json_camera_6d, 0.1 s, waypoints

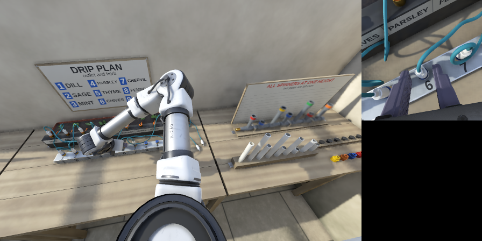R -309 126 695, 6 19 98, 99 7 -7, 30. Base. Head -9 46. Camera 656, 0 -69 -72
{"arm": {"position": [-0.309, 0.126, 0.695], "rotation": [0.085, -0.979, 0.185, 0.995, 0.073, -0.071], "gripper": 0.030}, "base": [0.000, 0.000, 0.000], "head": [-0.155, 0.809]}

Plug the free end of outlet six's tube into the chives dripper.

{"arm": {"position": [-0.307, 0.122, 0.673], "rotation": [0.085, -0.979, 0.186, 0.995, 0.072, -0.072], "gripper": 0.030}, "base": [0.000, 0.000, 0.001], "head": [-0.152, 0.809]}
